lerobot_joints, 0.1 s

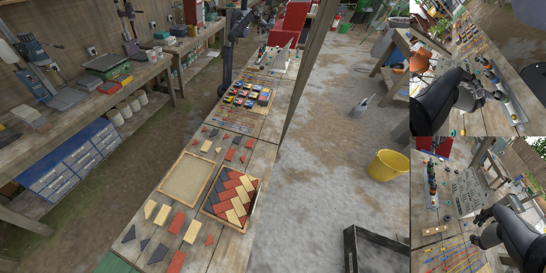R joints 14 80 33 97 109 -107 -29, 371 -481 423, 0 1 -100, 71 71 0, 27, tips 15 26 124, 23 68 126, 7 68 125, -10 40 66, -21 39 59. L joints 47 42 -28 131 93 -96 -14, 362 122 284, 0 0 -100, -5 100 0, 19, tips 14 -27 125, 24 -63 126, 7 -60 126, -10 -43 55, -22 -42 51. Torso joints 733. Base. Camera 699 -2432 959, -33 61 -72, 91 42 -5
{"right_j1.pos": 14.1, "right_j2.pos": 79.6, "right_j3.pos": 33.2, "right_j4.pos": 96.7, "right_j5.pos": 108.5, "right_j6.pos": -107.4, "right_j7.pos": -28.6, "right_grip.pos": 28, "right_thumb_x.pos": 15.4, "right_thumb_y.pos": 25.8, "right_thumb_z.pos": 124.4, "right_index_x.pos": 23.4, "right_index_y.pos": 67.7, "right_index_z.pos": 125.5, "right_middle_x.pos": 6.7, "right_middle_y.pos": 68.0, "right_middle_z.pos": 125.2, "right_ring_x.pos": -10.1, "right_ring_y.pos": 39.9, "right_ring_z.pos": 65.5, "right_little_x.pos": -21.4, "right_little_y.pos": 39.0, "right_little_z.pos": 59.4, "left_j1.pos": 47.2, "left_j2.pos": 41.8, "left_j3.pos": -27.5, "left_j4.pos": 130.5, "left_j5.pos": 93.5, "left_j6.pos": -95.8, "left_j7.pos": -13.7, "left_grip.pos": 20, "left_thumb_x.pos": 14.4, "left_thumb_y.pos": -26.9, "left_thumb_z.pos": 124.6, "left_index_x.pos": 23.7, "left_index_y.pos": -62.6, "left_index_z.pos": 125.8, "left_middle_x.pos": 6.5, "left_middle_y.pos": -59.8, "left_middle_z.pos": 125.7, "left_ring_x.pos": -10.1, "left_ring_y.pos": -43.4, "left_ring_z.pos": 55.4, "left_little_x.pos": -21.9, "left_little_y.pos": -41.9, "left_little_z.pos": 50.7, "t1.pos": 733.0, "forward.pos": 0.0, "left.pos": 0.0, "turn_left.pos": 0.0}

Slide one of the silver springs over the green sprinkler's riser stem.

{"right_j1.pos": 14.1, "right_j2.pos": 79.6, "right_j3.pos": 33.2, "right_j4.pos": 96.6, "right_j5.pos": 108.5, "right_j6.pos": -107.5, "right_j7.pos": -28.7, "right_grip.pos": 29, "right_thumb_x.pos": 15.3, "right_thumb_y.pos": 25.9, "right_thumb_z.pos": 124.4, "right_index_x.pos": 23.3, "right_index_y.pos": 67.7, "right_index_z.pos": 125.6, "right_middle_x.pos": 6.7, "right_middle_y.pos": 68.1, "right_middle_z.pos": 125.2, "right_ring_x.pos": -10.1, "right_ring_y.pos": 39.9, "right_ring_z.pos": 65.2, "right_little_x.pos": -21.1, "right_little_y.pos": 39.0, "right_little_z.pos": 59.4, "left_j1.pos": 46.9, "left_j2.pos": 41.1, "left_j3.pos": -28.4, "left_j4.pos": 131.4, "left_j5.pos": 92.3, "left_j6.pos": -95.3, "left_j7.pos": -12.8, "left_grip.pos": 4, "left_thumb_x.pos": 16.8, "left_thumb_y.pos": -41.2, "left_thumb_z.pos": 121.3, "left_index_x.pos": 22.4, "left_index_y.pos": -52.5, "left_index_z.pos": 122.8, "left_middle_x.pos": 6.6, "left_middle_y.pos": -56.3, "left_middle_z.pos": 124.5, "left_ring_x.pos": -10.1, "left_ring_y.pos": -43.1, "left_ring_z.pos": 55.4, "left_little_x.pos": -21.2, "left_little_y.pos": -41.1, "left_little_z.pos": 51.3, "t1.pos": 733.0, "forward.pos": 0.0, "left.pos": 0.0, "turn_left.pos": 0.0}
